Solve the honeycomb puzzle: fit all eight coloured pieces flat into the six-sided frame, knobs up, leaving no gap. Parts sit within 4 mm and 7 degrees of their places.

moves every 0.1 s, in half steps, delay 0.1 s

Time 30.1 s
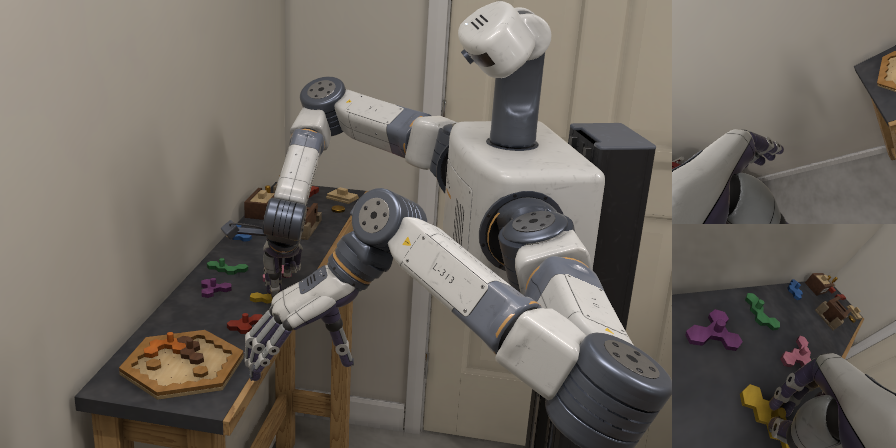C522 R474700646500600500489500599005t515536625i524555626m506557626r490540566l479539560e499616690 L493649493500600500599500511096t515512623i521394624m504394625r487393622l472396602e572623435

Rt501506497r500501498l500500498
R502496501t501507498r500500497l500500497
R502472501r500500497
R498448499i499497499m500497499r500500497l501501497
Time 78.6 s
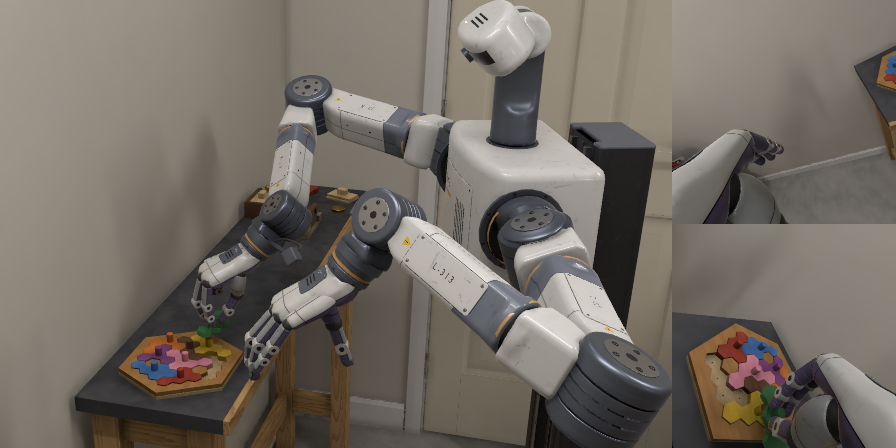C522 R452689591483598505411487457004t515536624i524555625m507556626r490541560l478540554e489612677 L493649493500600500599500511096t515512623i521394624m504394625r487393622l472396602e572622435

R506506428506464502500
R504506454504476501500
R501504481
hold
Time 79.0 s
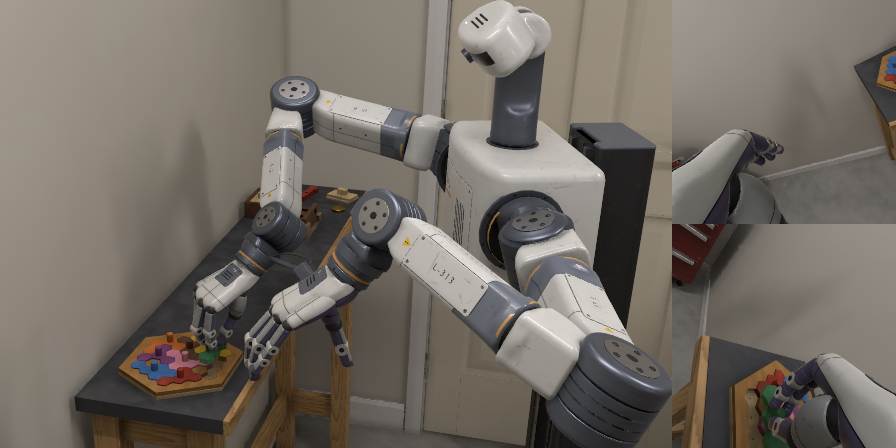C522 R453690575480598506427489433004t515536624i524555625m507556626r490541560l478540554e483611665 L493649492500600500599500511096t515512623i521394624m504394625r487393622l472396602e572622435

hold
R500500500
hold
hold
hold
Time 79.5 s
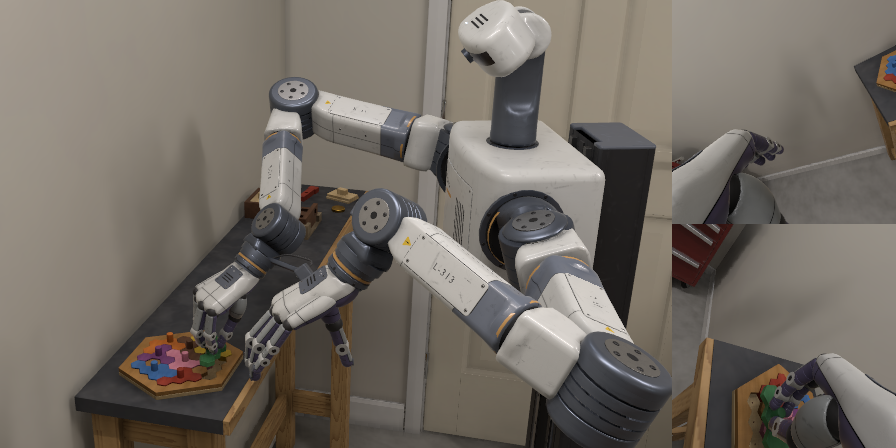C522 R453690574480598505428489432004t515536624i524555625m507556626r490541560l478540554e483611665 L493649493500600500599500511096t515512623i521394624m504394625r487393622l472396602e572622435

R500510500504494505500
R500520500507490508500
R501524498
R498520499
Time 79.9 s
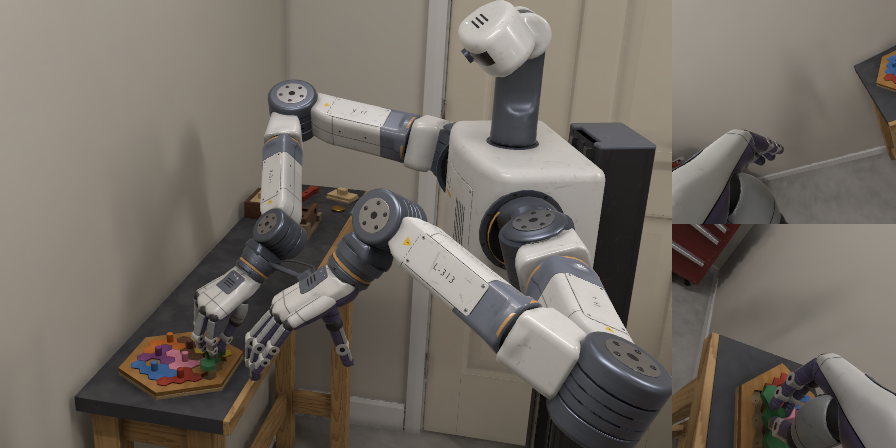C522 R453692574477597507430488429004t515536625i524555625m507556626r490541560l478540554e483612664 L493649493500600500599500511096t515512623i521394624m504394625r487393622l472396602e572622435

R500516500i499498500m499497498
R500512500
R504506498
R507504498
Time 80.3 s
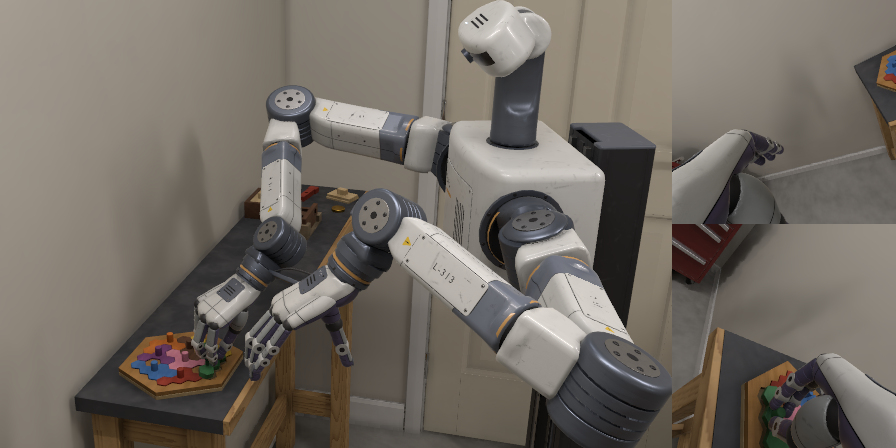C522 R453696574476597507431488428004t515537624i524556626m506556625r490541560l478540554e482615664 L493649493500600500599500511096t515512623i521394624m504394625r487393622l472396602e572622435

R503504500499500494500
R497508500497500488500
R493508502494500481500t501504499i500498499m500498499e503484502
R493510502494500478500
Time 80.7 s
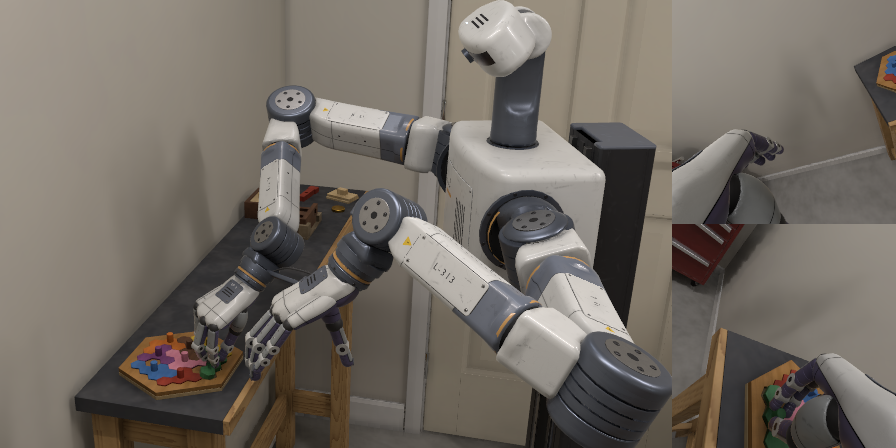C522 R454697574482598506431491429004t515536625i524555626m506555625r490541560l478540554e482615664 L493649493500600500599500511096t515512623i521394624m504394625r488393622l472396602e572622435

R492512504495500479500r500500501
R492514504496500482500t500506498m501499500
R493514502498500489500t500507498
hold
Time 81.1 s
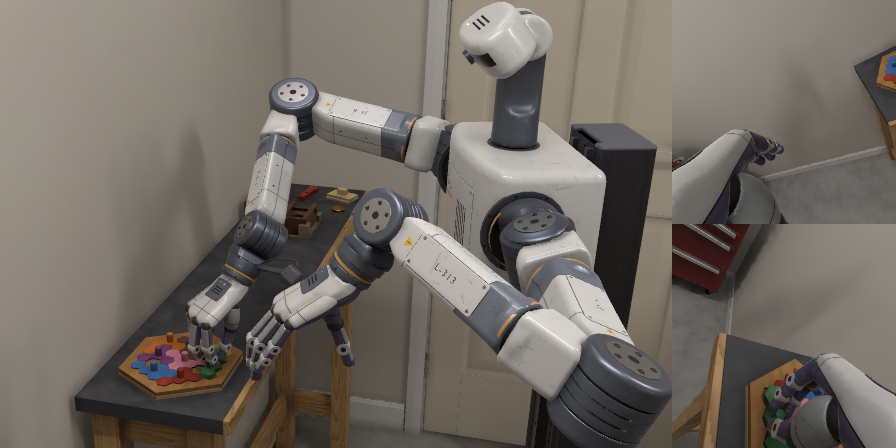C522 R453697574494600502430497429005t515534625i524554625m506554624r490541560l478540554e483611664 L494649493500600500599500511096t515512623i521394624m504394625r487393622l472396602e572623435

Rr500500499
hold
R498510503
R498502503
R499494502502500497500
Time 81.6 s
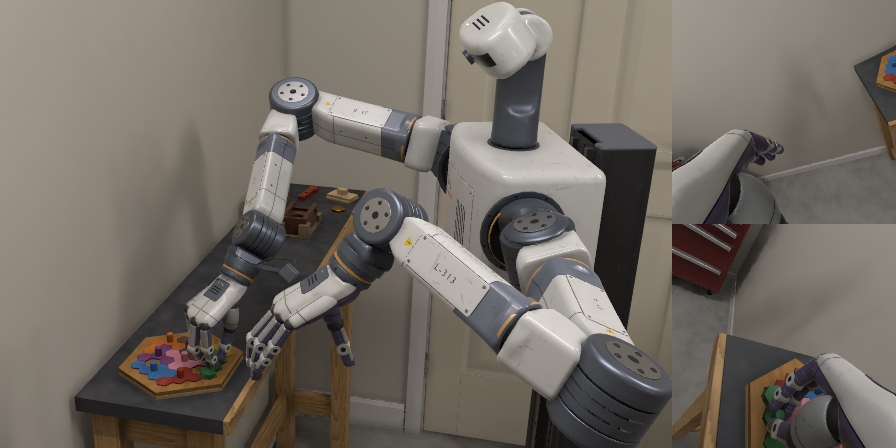C522 R453697574495600502430498429005t515534625i524553625m506554624r490541560l478540554e483611664 L494649493500600500599500511096t515512623i521394624m504394625r487393622l472396602e572623435

R498488499511496496500
R496482495516492495500
R498486493512494497500
R499496494
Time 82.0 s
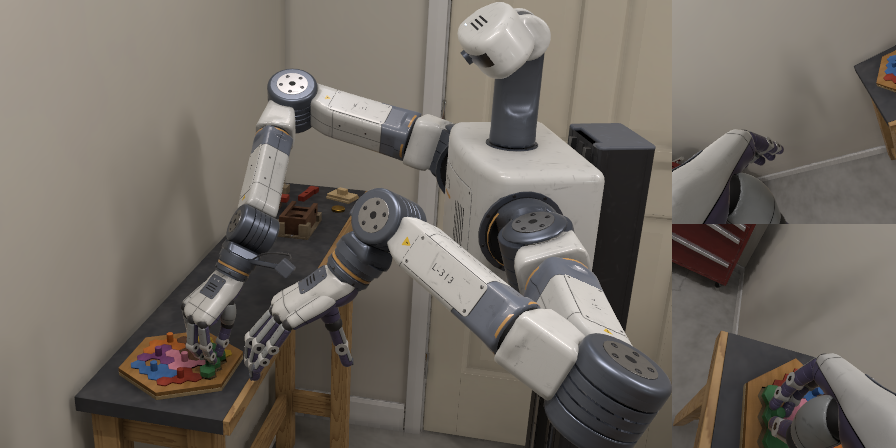C522 R452694574498600509433505426004t516536625i524555626m507556625r490541560l478540554e483606661 L493649493500600500599500511096t515512623i521394624m504394625r487393622l472396602e571623435

hold
hold
hold
hold
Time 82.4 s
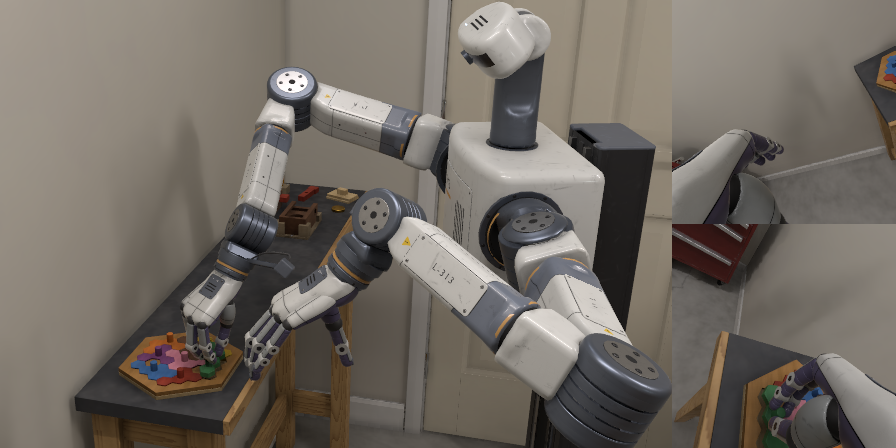C522 R452694574498600510433506426004t516536625i524555626m507556625r490541560l478540554e482605659 L493649493500600500599500511096t515512623i521394624m504394625r487393622l472396602e571623435

hold
R505500504497500515500
R508502506491498528500
R509502504492498521500
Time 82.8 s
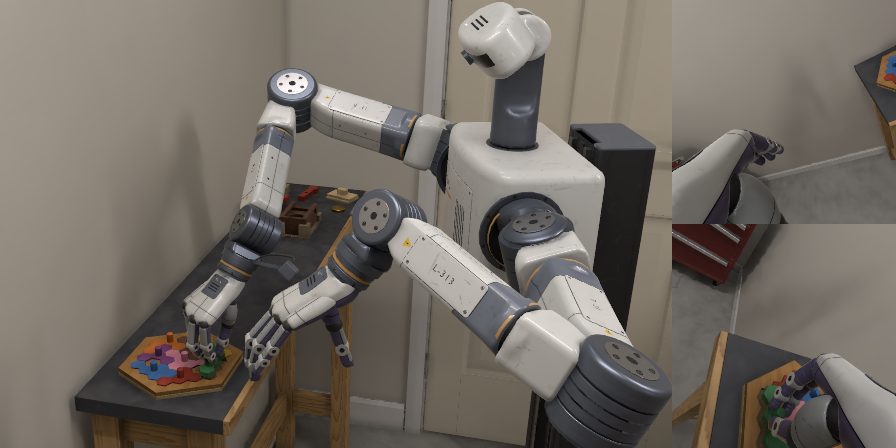C522 R453694574491599508433500426004t515536625i524555626m507556625r490541560l478540554e482606660 L493649492500600500599500511096t515512623i521394624m504394625r487393622l472396602e572623435

R503502502496500509500
R498506499
R500508497
R504506498
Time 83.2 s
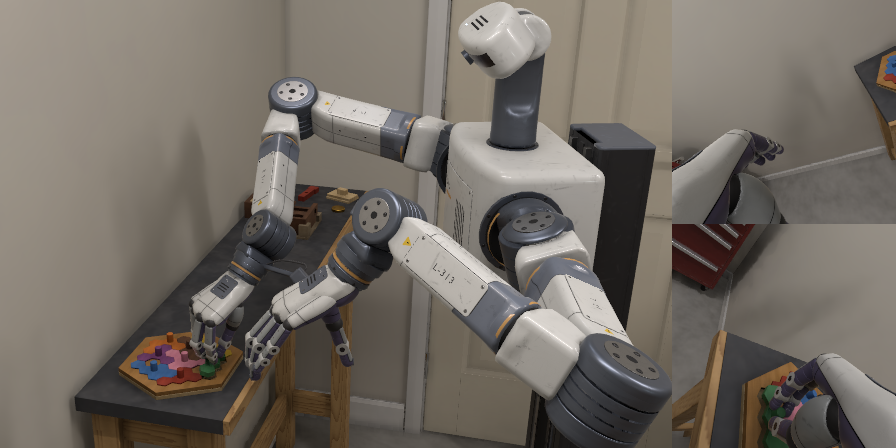C522 R453695574484599505433493426004t515536625i524555626m507556625r490541560l478540554e483611664 L493649493500600500599500511096t515512623i521394624m504394625r487393622l472396602e572623435

R507504500
R504506501499500492500
R497508500498500486500t499506498e499488494
R493510500494500481500e499482492
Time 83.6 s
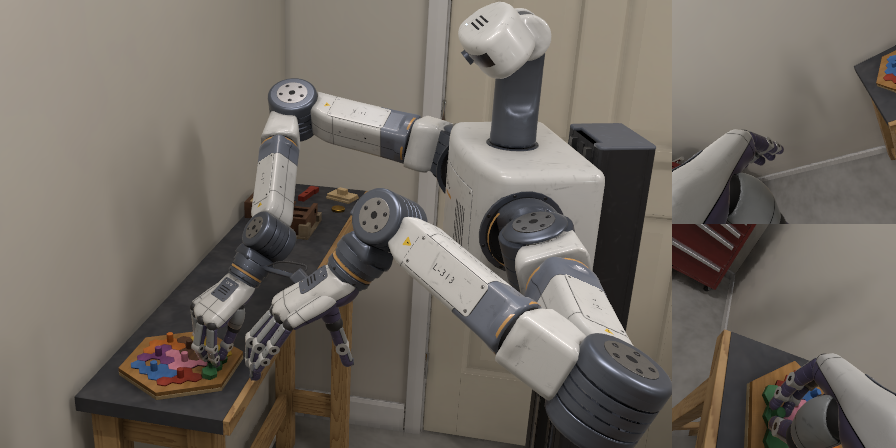C522 R454696574488599505433495426004t515536624i524555626m507556625r490541560l478540554e483611664 L493649493500600500599500511096t515512623i521394624m504394625r487393622l472396602e571623435

R493508502494500478500e501482496
R493506502495500479500e502490501
R493506502496500485500
R494504501497500490500
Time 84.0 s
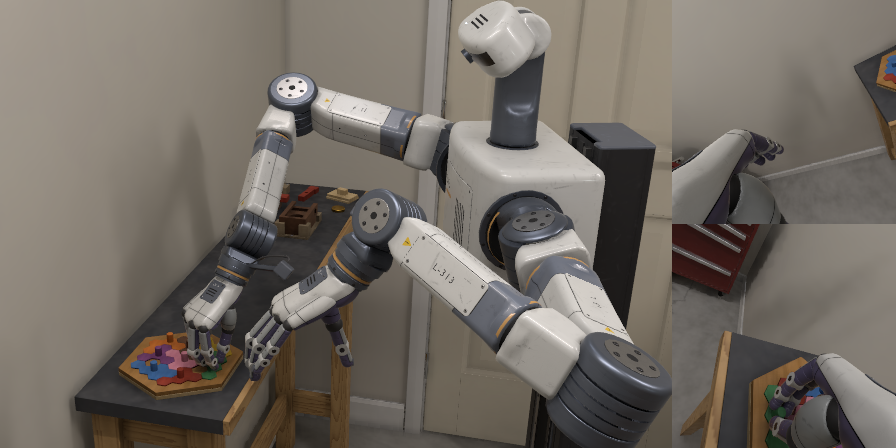C522 R453698574501600502433502426004t515537624i524555626m507556625r490541560l478540554e483608663 L493649493500600500599500511096t515512623i521394624m504394625r487393622l472396602e572622435

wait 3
R500500500t500503500i500499500m500499500
Rt500501500i500500501m500500501
Rt500498500i500502500m500502500
Rt500496500i500505500m500504500
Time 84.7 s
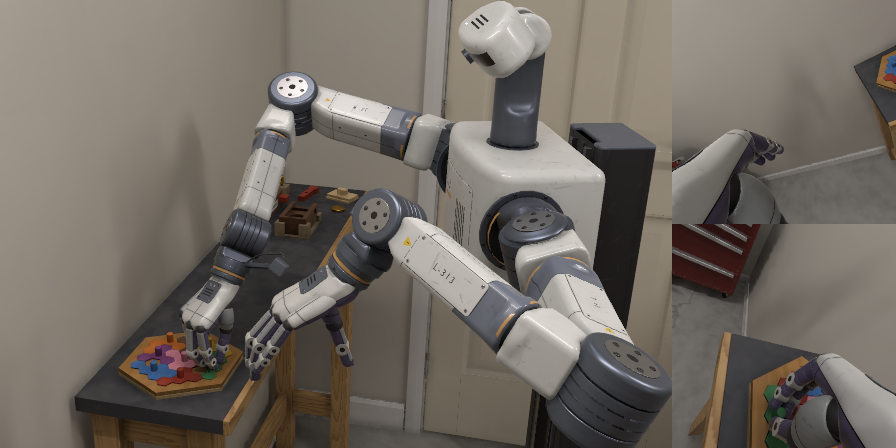C522 R453698574505600500433503426005t515536625i524555626m507556626r490541560l478540554e483608663 L493649493500600500599500511096t515512623i521394624m504394625r487393622l472396602e572622435

Rt500489499i501513499m500511499r500500502l500500501
R500496500t500489500i501513499m500513500r500499503l500499503
R500474500i500516499m500509500r500499505l500499504
R500448503i499507500r500499503l501499503
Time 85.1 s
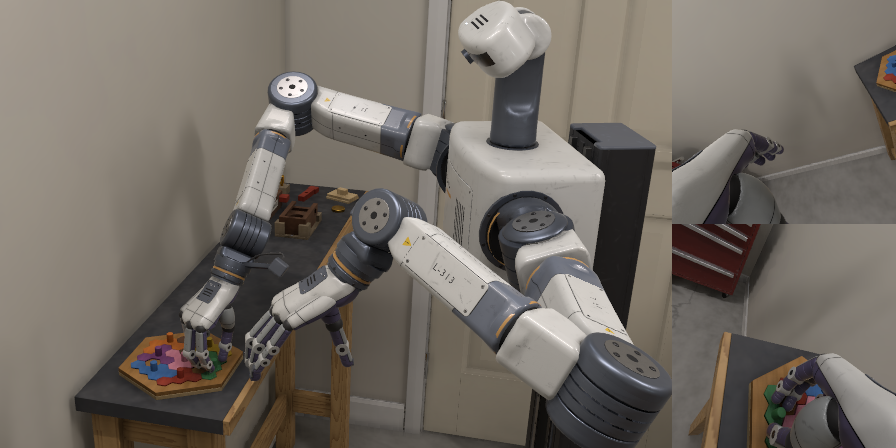C522 R453698574505600501433504426024t515527624i525566625m507566625r490541561l478540555e483608663 L493649493500600500599500511096t515512623i521394624m504394625r487393622l472396602e572622435

R506428509499508502500t500499500i499501500r500500502l500500502
R514422518500518503500i499497501r500500502
R525424533502534501500l500500501e529456534
R536434546502546501500i500498500e532460534
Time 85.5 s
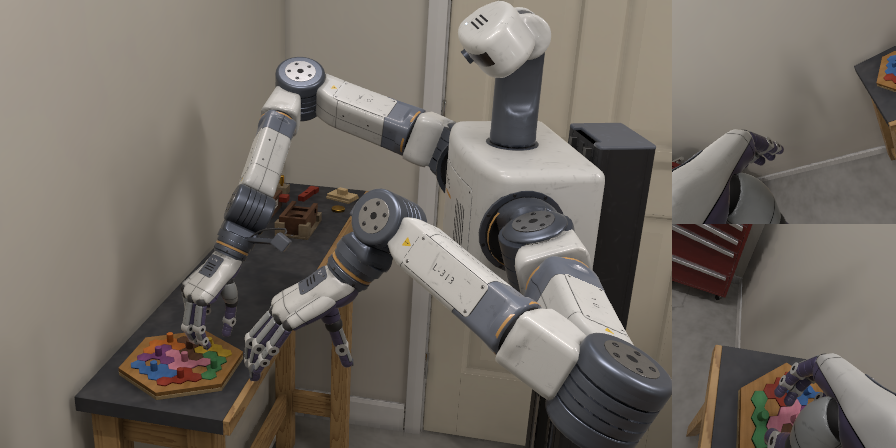C522 R454685576504600500428503430032t515524624i524572625m507570625r490540565l478539559e487600667 L493649493500600500599500511096t515512623i521394624m504394625r487393622l472396602e572622435

R543448556502556504500e533466537
R546466562502560504500e527478527
R544482558502560504500
R539496551502552501500
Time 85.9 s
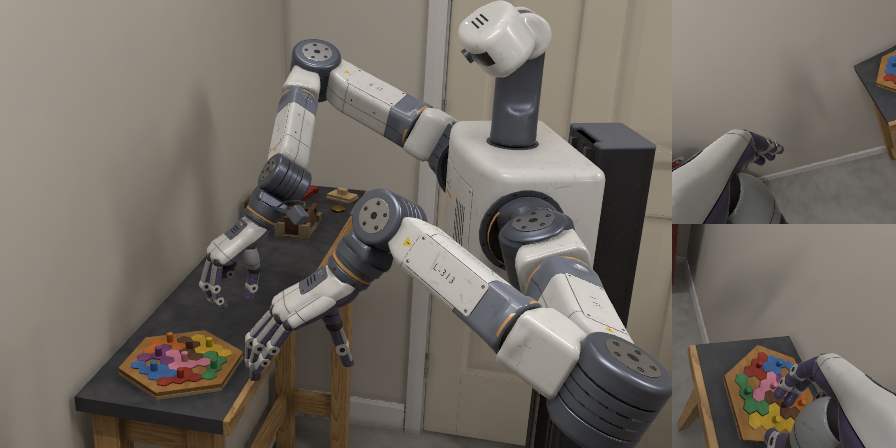C522 R462674588501600500408501462031t515524624i524570625m507570625r490540566l478539559e493593674 L493649493500600500599500511096t515512623i521394624m504394625r487393622l472396602e572622435

R527502537502538501500
R517502525502524501500
R509502512502512501500
hold
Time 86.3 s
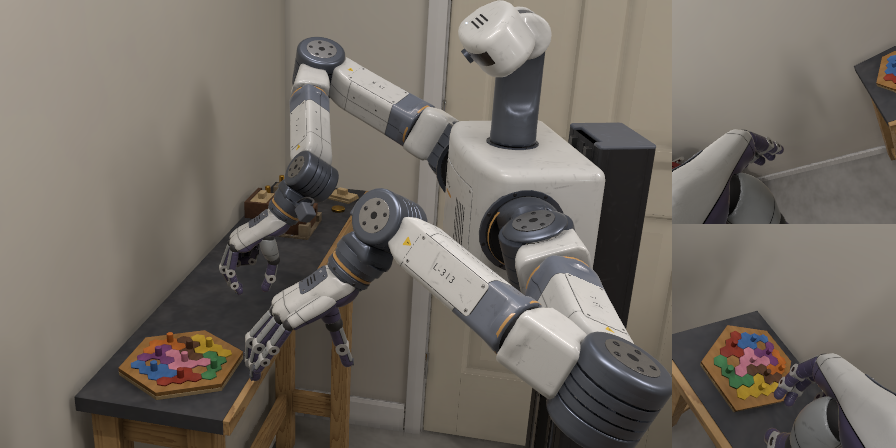C522 R468673596499600499401499490031t515524624i524570625m507570625r490540566l478539559e494593676 L493649493500600500599500511096t515512623i521394624m504394625r488393622l472396602e572622435

hold
R498500499501500498500
hold
R500500500
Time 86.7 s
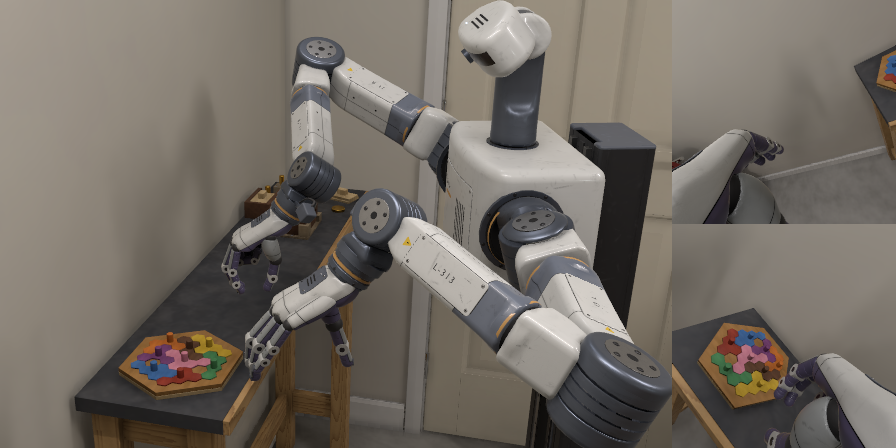C522 R468673596499600500400499491031t515524624i524570625m507570625r490540566l478539559e494593676 L493649493500600500599500511096t515512623i521394624m504394625r487393622l472396602e572622435

hold
hold
hold
R500502500
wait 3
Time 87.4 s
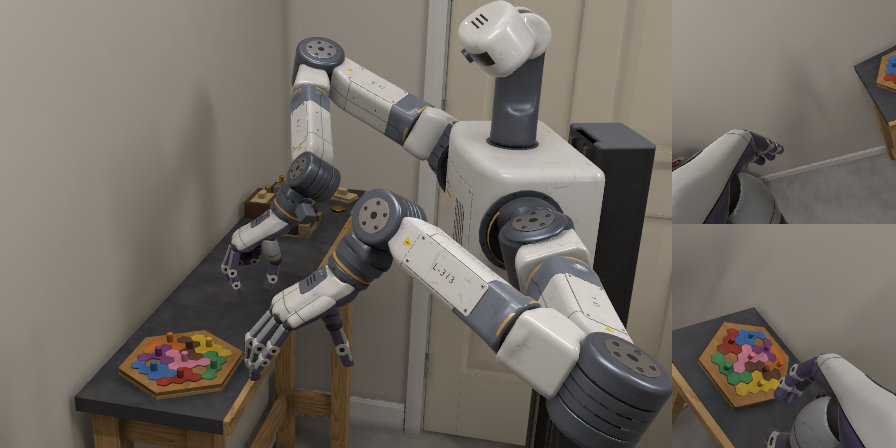C522 R468673596500600500400500491031t515524624i524570625m507570625r490540566l478539559e494593676 L493649493500600500599500511096t515512623i521394624m504394625r487393622l472396602e572622435

hold
hold
hold
hold
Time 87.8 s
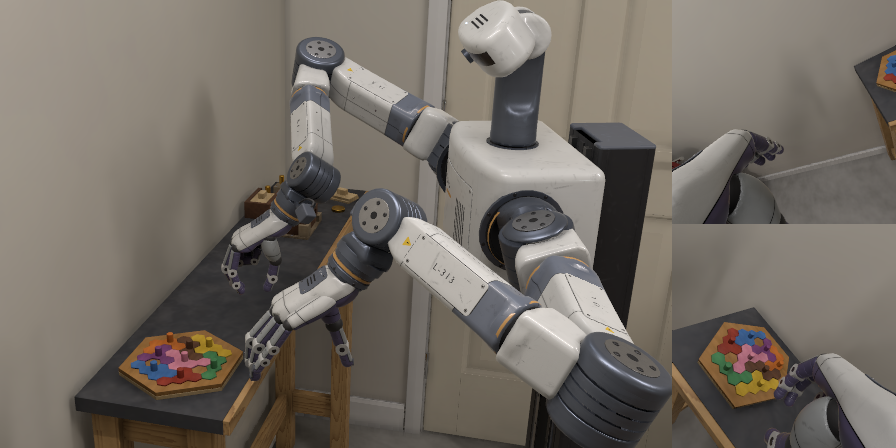C522 R468673596500600500400500491031t515524624i524570625m507570625r490540566l478539559e494593676 L493649493500600500599500511096t515512623i521394624m504394625r488393622l472396602e572622435

hold
hold
